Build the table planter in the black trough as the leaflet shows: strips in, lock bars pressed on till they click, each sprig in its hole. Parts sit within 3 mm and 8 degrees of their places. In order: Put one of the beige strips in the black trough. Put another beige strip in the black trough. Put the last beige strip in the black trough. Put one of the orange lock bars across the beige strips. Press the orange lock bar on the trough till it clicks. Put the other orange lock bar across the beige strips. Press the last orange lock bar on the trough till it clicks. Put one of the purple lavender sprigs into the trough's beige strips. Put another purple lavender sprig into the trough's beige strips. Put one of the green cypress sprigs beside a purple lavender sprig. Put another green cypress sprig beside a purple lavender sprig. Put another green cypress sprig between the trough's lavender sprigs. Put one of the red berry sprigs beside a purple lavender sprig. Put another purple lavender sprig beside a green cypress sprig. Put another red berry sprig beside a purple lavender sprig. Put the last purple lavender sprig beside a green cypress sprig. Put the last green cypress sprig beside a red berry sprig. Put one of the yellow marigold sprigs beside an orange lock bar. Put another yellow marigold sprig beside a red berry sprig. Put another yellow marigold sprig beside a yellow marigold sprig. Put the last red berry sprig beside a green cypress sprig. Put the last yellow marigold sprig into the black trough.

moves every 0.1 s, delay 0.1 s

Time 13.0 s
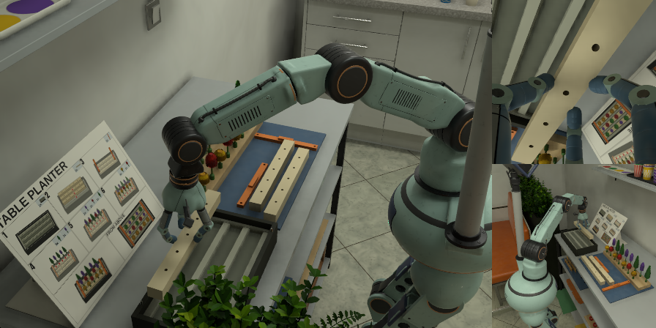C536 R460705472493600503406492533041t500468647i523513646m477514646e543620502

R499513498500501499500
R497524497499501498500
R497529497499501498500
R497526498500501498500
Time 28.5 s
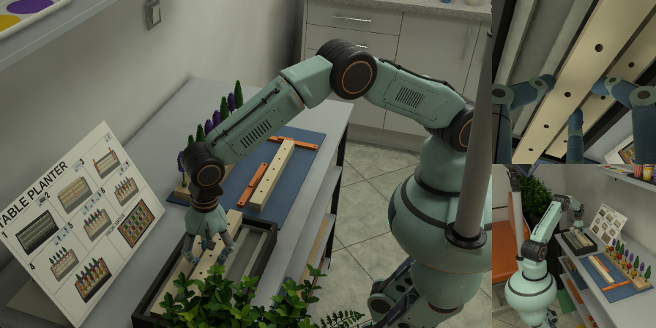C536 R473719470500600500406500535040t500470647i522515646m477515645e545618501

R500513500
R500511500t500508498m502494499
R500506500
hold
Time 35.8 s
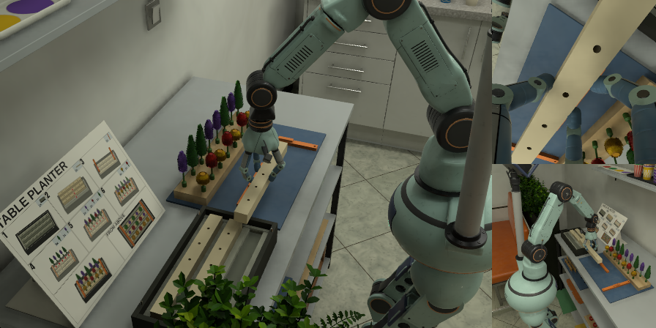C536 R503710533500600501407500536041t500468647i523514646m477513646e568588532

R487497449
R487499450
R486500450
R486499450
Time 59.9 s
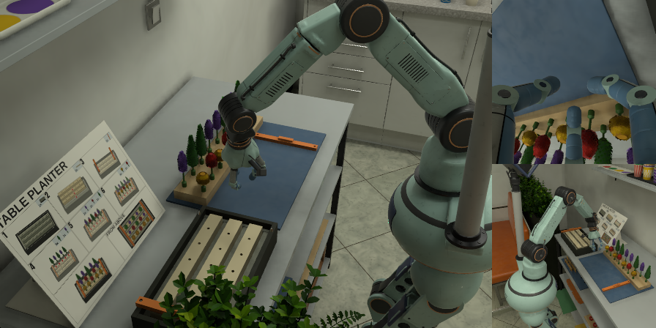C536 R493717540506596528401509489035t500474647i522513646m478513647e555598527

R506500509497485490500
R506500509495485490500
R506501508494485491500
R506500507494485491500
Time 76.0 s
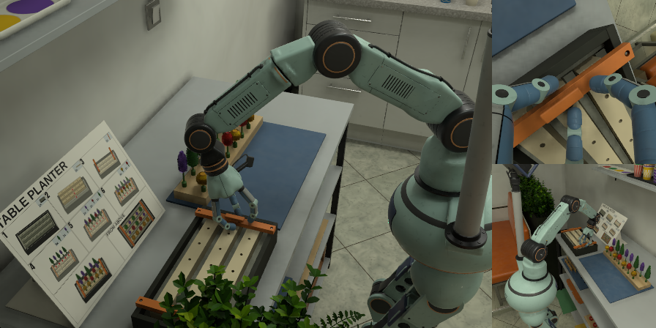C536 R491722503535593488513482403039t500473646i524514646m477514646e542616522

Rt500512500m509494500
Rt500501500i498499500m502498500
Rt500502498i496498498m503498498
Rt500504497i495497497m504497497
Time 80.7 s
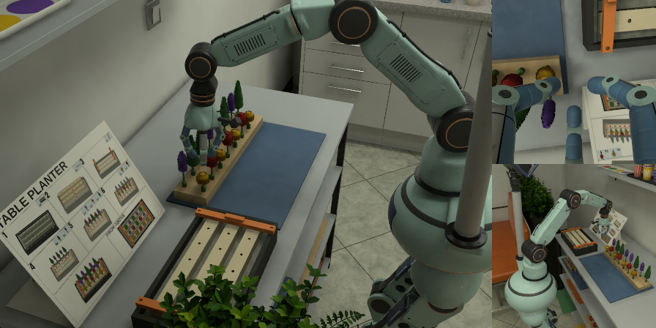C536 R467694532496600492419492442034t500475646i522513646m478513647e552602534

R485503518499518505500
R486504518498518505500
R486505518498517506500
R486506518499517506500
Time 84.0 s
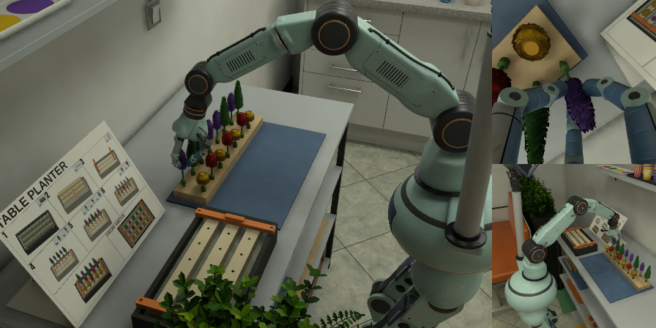C536 R452710552474597496403474500019t500484646i517510646m485509646e545612542

R503478470500505500500
R502484457500507499500
R503489450500508499500
R504492448500508500500
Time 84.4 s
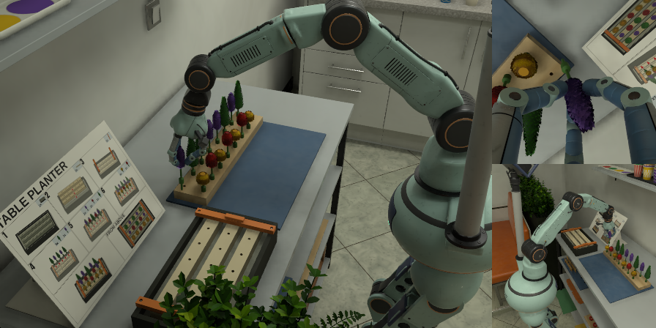C536 R453701537475597498404475509019t500484646i517510646m485509646e549606536

R503491447500509500500
R503491447499509499500
R503492448499508499500
R503492448500508500500
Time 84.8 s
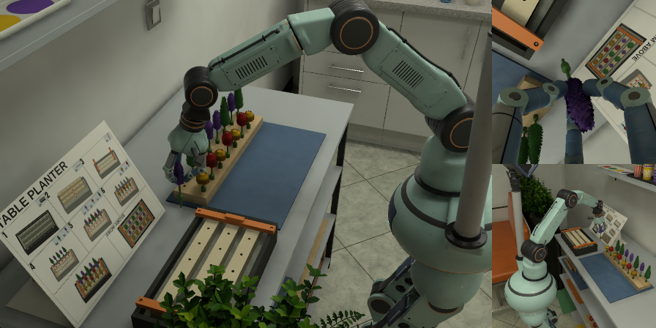C536 R454698514475597501405476521019t500484646i517510646m485509646e550604525

R504492447500509500500
R503491447500509500500
R503491448499508499500
R503491447499508499500
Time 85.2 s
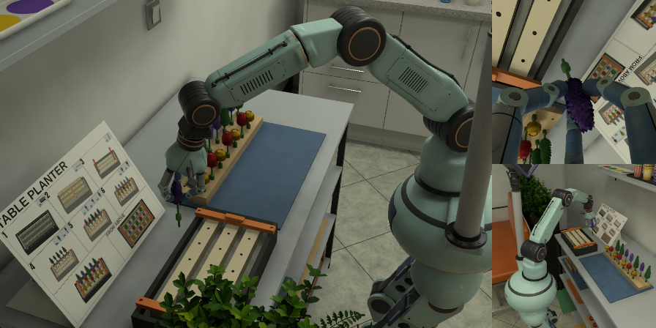C536 R456694491476597505409476533019t500484646i517510646m485509646e551605514

R503491448500509500500
R504491447500509500500
R503494450500508500500
R502507464499506500500
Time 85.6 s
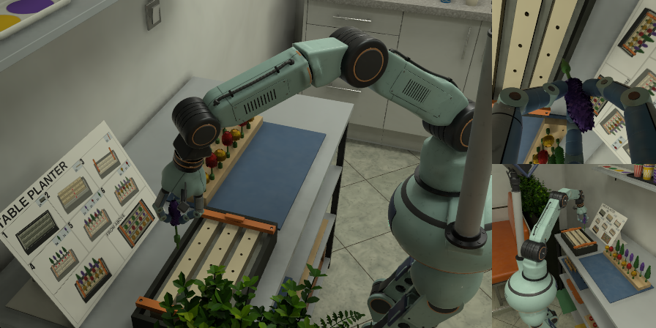C536 R457690468478597508414477545019t500484646i517510646m485509646e549611501

R501518480
R500514492500501500500
hold
hold
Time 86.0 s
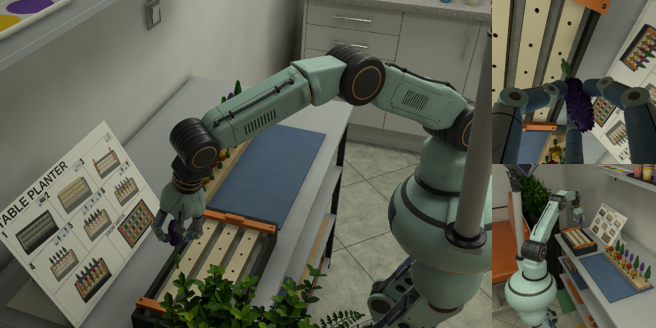C536 R458695460478597509416477549019t500484646i517510646m485509646e548618495

hold
hold
R501507498499500500500
R502514497
R501513499499500500500
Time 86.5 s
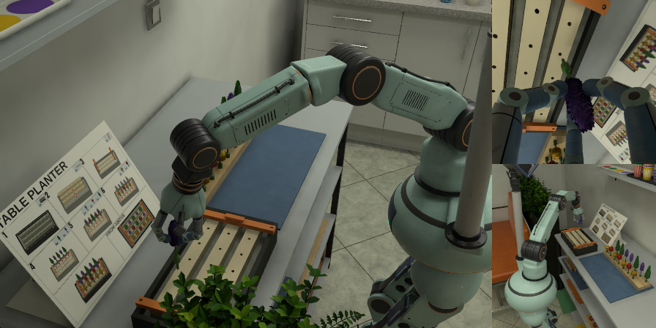C536 R458695460478597508416477549019t500484646i517510646m485509646e548618495

R500508501
R500505502
R499504502
R499505502
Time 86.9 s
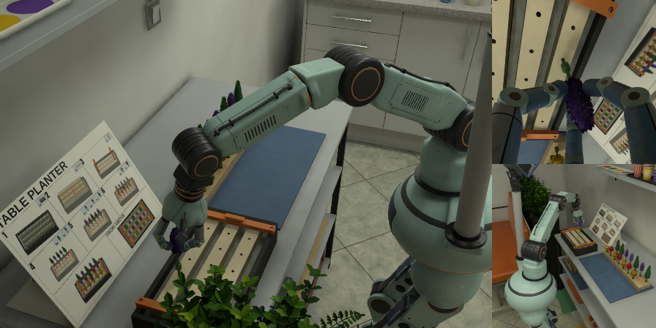C536 R458700460478597507416477550019t500484646i517510646m485509646e547618495

R500505501
hold
R500501500
hold
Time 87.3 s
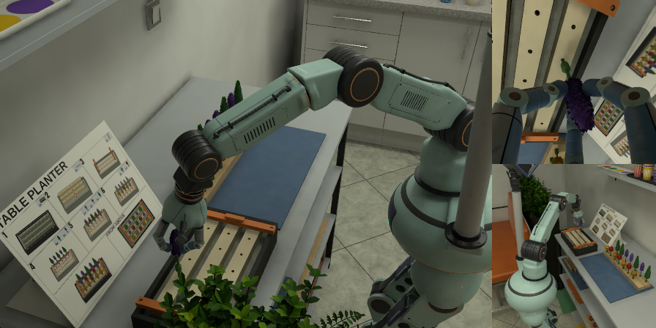C536 R458702460478597507416477550019t500484646i517510646m485509646e547619495

hold
R500505500
R500511499
R500513499
R500512500t500506497i493496496m507495496
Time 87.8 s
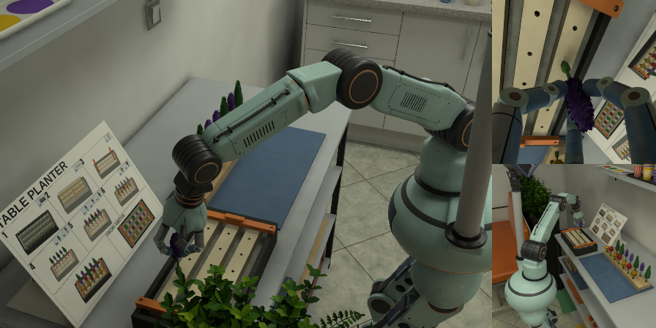C536 R458705460478597507416477550019t500484646i517510646m485509646e546620495

R500507500t500502499i497499499m502498499
Rt500499500i501501500m499501500
R500502500t500497500i503501500m497502500
Rt500495500i504502500m496502500
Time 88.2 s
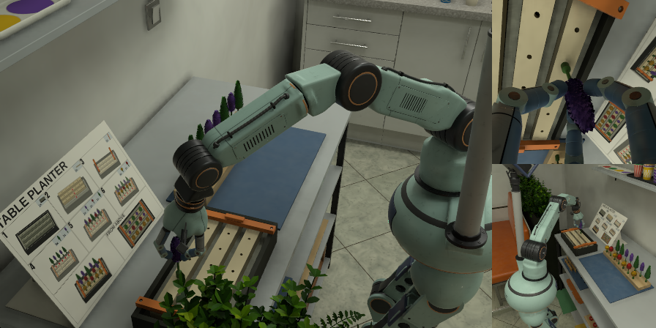C536 R458707460478597507416477550021t500483646i518511646m484509646e546621495

hold
Rt500496500i501501500m497502500
hold
Ri500500501
hold
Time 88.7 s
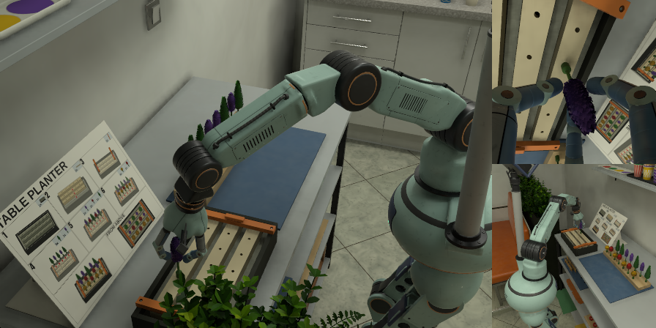C536 R458708460478597507416477550031t500477646i521512647m480512646e546621495

Rt500499501
Rm499500500
hold
R500497500
R500481501
R501465505t500498500i502501500m498501501
R503467521501503500500
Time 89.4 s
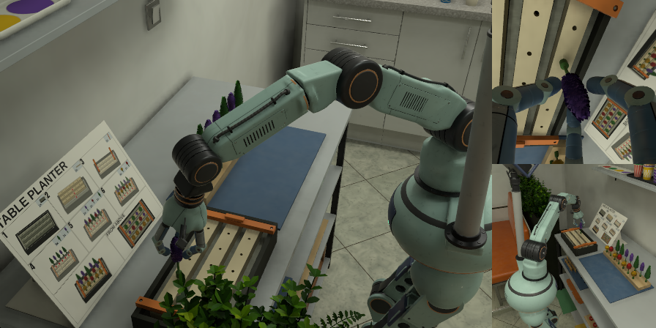C536 R458702461478597507416477549032t500476647i521512647m479512646e547619495

R504478539501507500500
R505487551501508500500m499500500
R506492555501508500500
R506494555501509500500
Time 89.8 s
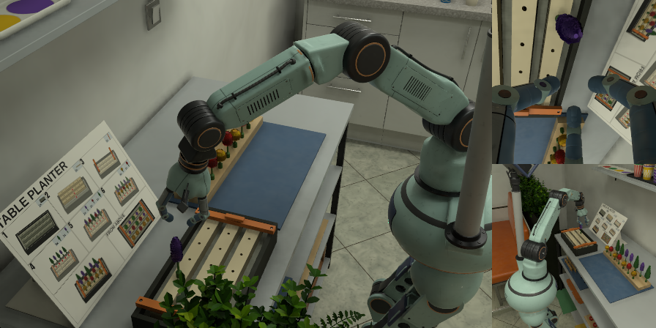C536 R460693478478597510421476557036t500474647i523513647m477513647e551609503

R506495554501509500500
R506495555502508500500
R505496556502508500500
R505497555502509500500
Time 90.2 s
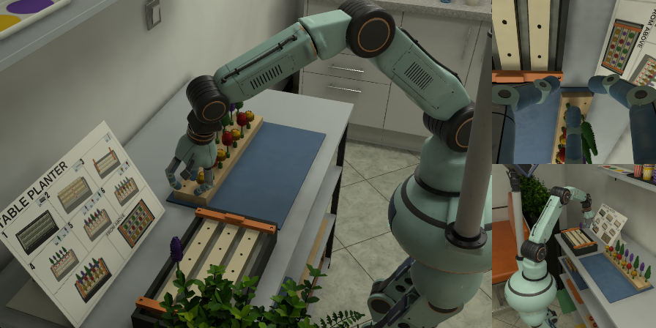C536 R462691502479597514429475566036t500474647i523513647m477513647e555601514

R506498555501509501500
R506499554501508501500
R506499555502508501500
R505499554502509501500
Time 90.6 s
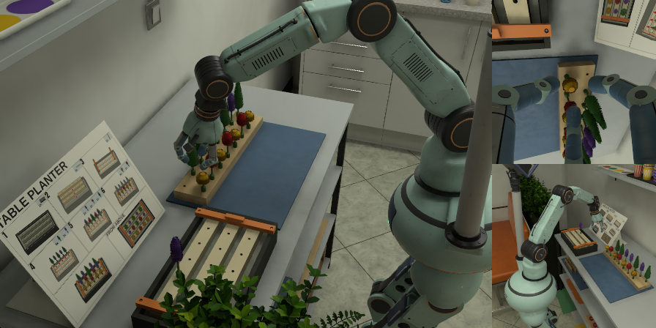C536 R465690527480596518438473574036t500474647i523513647m477513647e558596524

R505500554502509501500
R506500556502508501500
R506500556502508501500
R505501555501509501500
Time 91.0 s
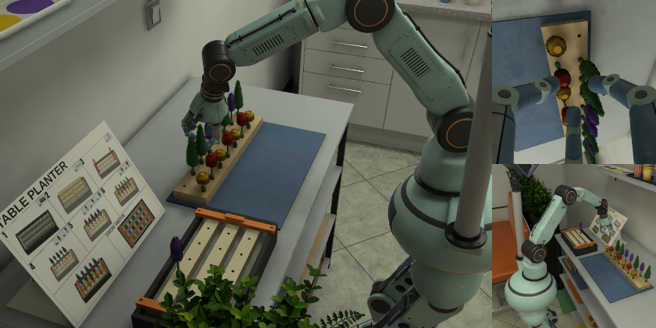C536 R467690551481596523449471581036t500474647i523513647m477513647e559595533

R505503554501509502500
R505508554502508502500
R506513552502508501500
R505518551502508502500
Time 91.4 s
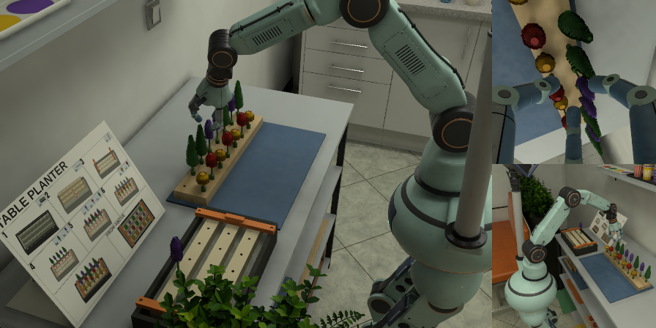C536 R469692572482595526459469586036t500474647i523513647m477513647e559596541

R504520547502508502500
R503514529
R501504510
hold
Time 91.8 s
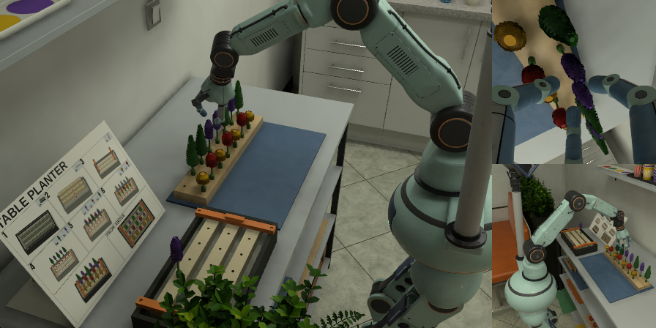C536 R471699591483594529468467589036t500474647i523513647m477513647e557600549

hold
R494513502500501500500
R488526504
R489527503500501500500
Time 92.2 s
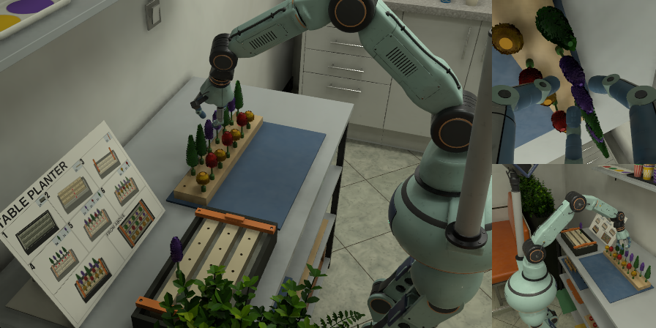C536 R470703592483594530469466589036t500474647i523513647m477513647e555602550

R495520501
R499517500
R500517500
R500511500
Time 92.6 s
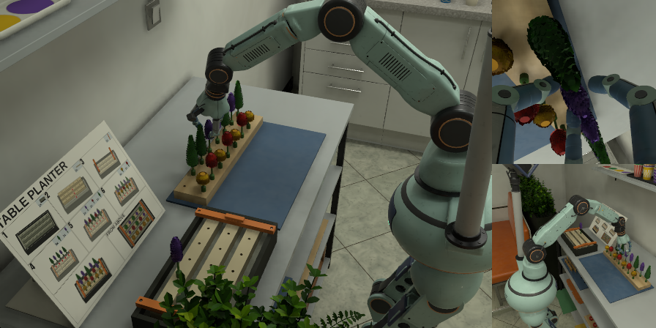C536 R468712592483594530470466589036t500474647i523513647m477513647e550608551

hold
hold
Rt500506500i495497500m505498500
hold
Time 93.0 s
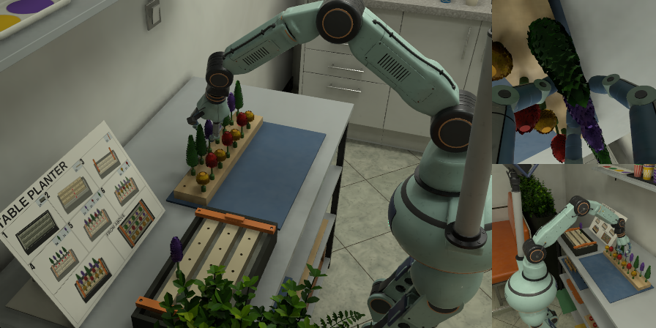C536 R468714592483594530470466589036t500474647i523513647m477513647e550609551

Rt500506500m505497500
Rt500506500i495497500m505497500
Rt500506500i495497500m505497500
Rt500506500i495497500m505497500
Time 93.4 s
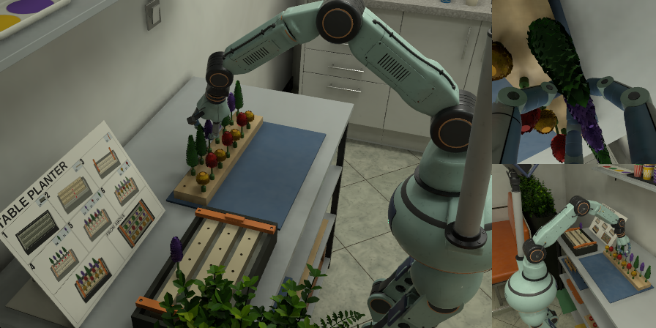C536 R468714592483594530470466589024t500481647i518510647m482510647e550609551

Rt500503498i496498498m504498498
Rt500506496i492495495m508495495
Rt500509495i488493493m512493493
hold
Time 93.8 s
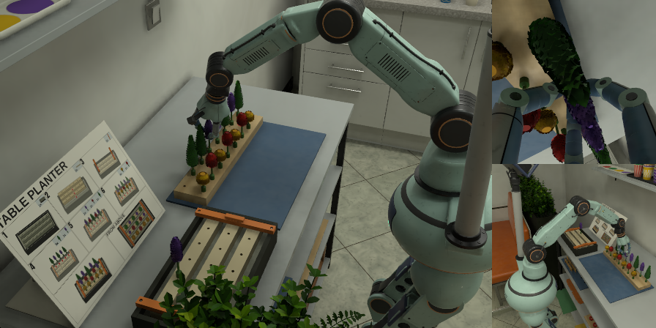C536 R468714592483594530470466589020t500483647i516509647m484509647e550609551

hold
hold
R500487500
R501473499
R505463491500498500500
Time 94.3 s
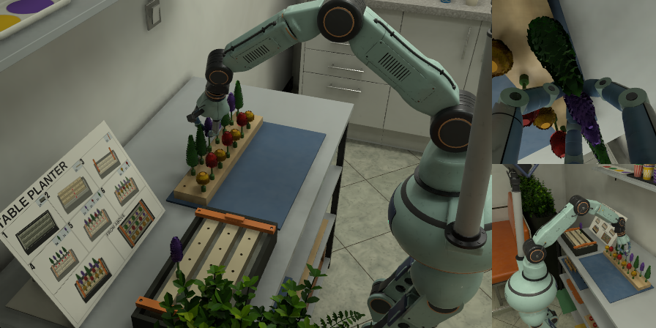C536 R468710592483594530470466589019t500483647i516509647m484509647e550608551

R509460482500495499500
R513458474500493499500
R515460468499491499500
R515463463499490499500
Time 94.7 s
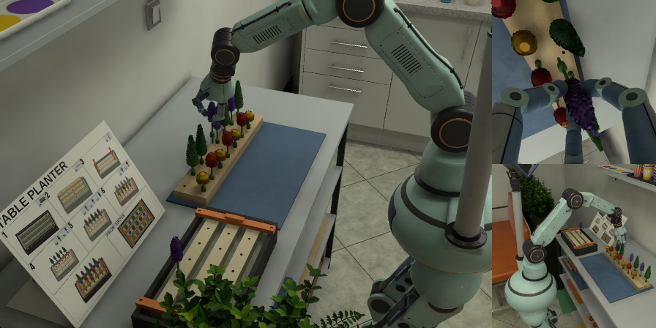C536 R472693584481594528462466586019t500483647i515509646m484509647e559597546

R513468458499490498500
R510477452499491498500
R506486448499491499500
R503493445499490499500
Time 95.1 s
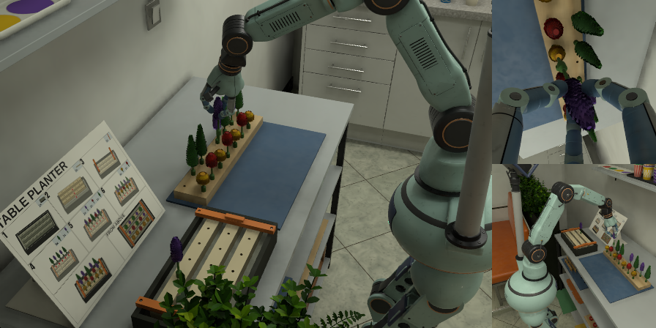C536 R477680564479595525450468580019t500483647i515509646m484509647e569587539

R501498445499490499500
R500501446499491499500
R499502445499491499500
R498503445499491499500
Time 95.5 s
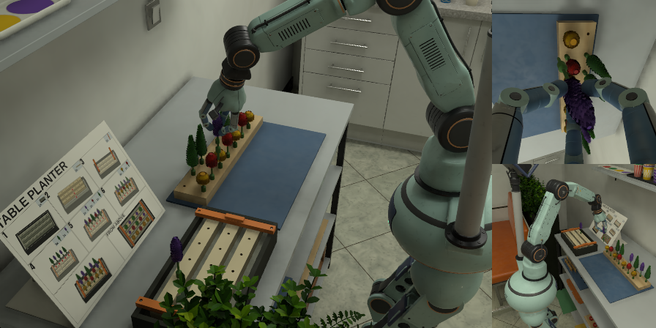C536 R477679543476595521440468573019t500483647i515509646m484509647e573585531

R496505445499491500500
R493507446499491500500
R490509447499491500500
R488512448499490500500
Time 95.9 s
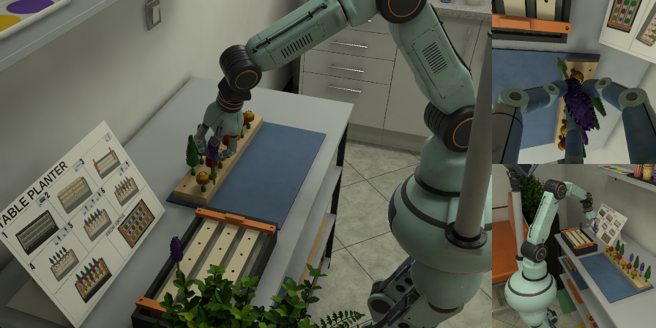C536 R475682516474595517429469563019t500483647i515509646m484509647e570586523

R487513448499490500500
R486513449499491501500
R487515451499491501500
R490521465499493500500
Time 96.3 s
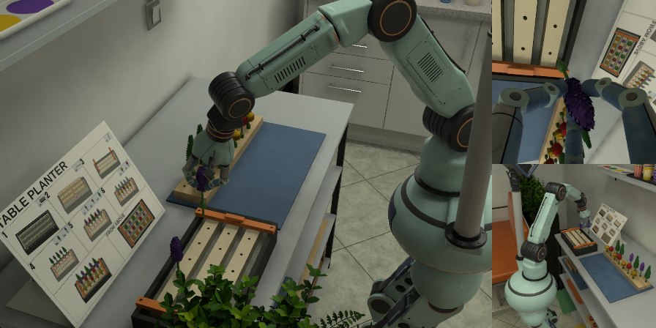C536 R469687493472595513421469553019t500483647i515509646m484509647e564592514

R494526481
R498518493500499501500
R500506499
hold
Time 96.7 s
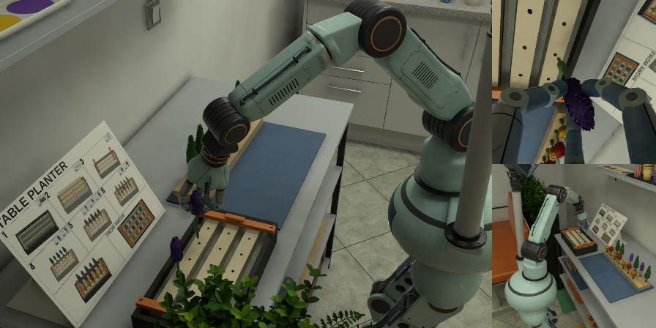C536 R467696486471595512418469549019t500483647i515509646m484509647e558598509

hold
R501504499499500499500
R502509499
R501509500
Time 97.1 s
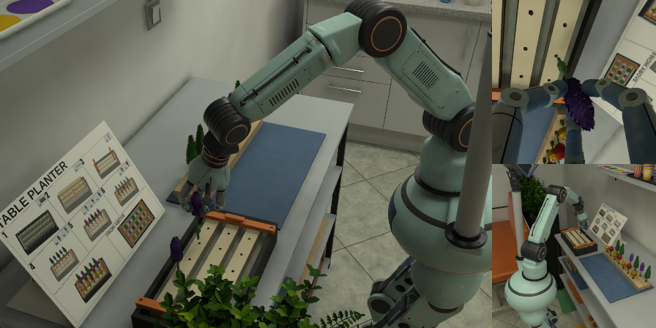C536 R467697485472595511418470549019t500483647i515509646m484509647e558598509

R500507502
R500506502
R499505502
R499504502
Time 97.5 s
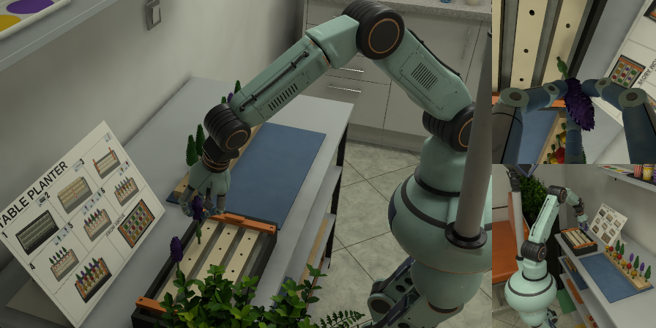C536 R468700486472595511418470549019t500483647i515509646m484509647e557599509

R500504501
R500503500
hold
hold
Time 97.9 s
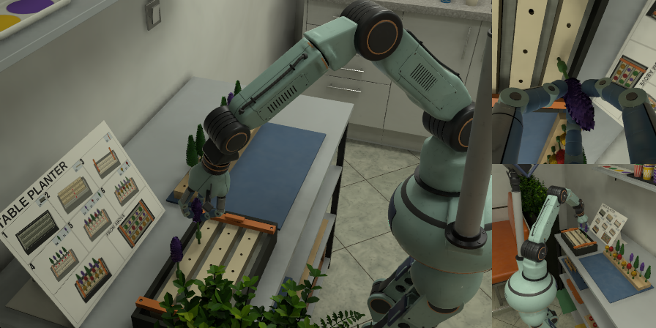C536 R467702486472595511418470549019t500483647i515509646m484509647e557600509

hold
R500505500
R500511500
R500513500
R500512500t500507497i492495496m509496495
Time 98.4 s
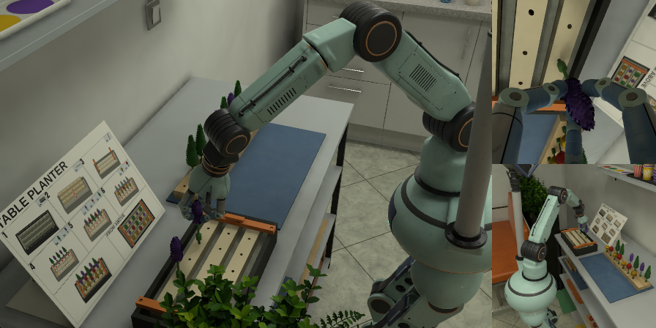C536 R467704486472595511418470549019t500483647i515509646m484509647e556601509

R500507500t500502499i497498499m503498499
Rt500499500i501501500m499501500
R500502500t500497500i503501500m497501500
R500502500500500499500t500495500i504502500m496502500
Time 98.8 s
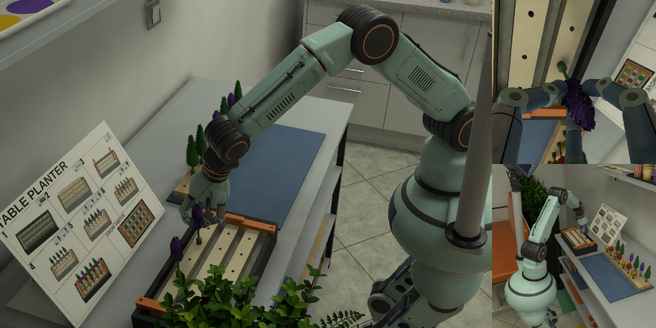C536 R467707486472595511418470549021t500483647i516510647m483509647e555602508

Rt500492500i506503500m494503500
Rt500494500i504502500m496502500
Rt500497500i502501500m498501500
hold
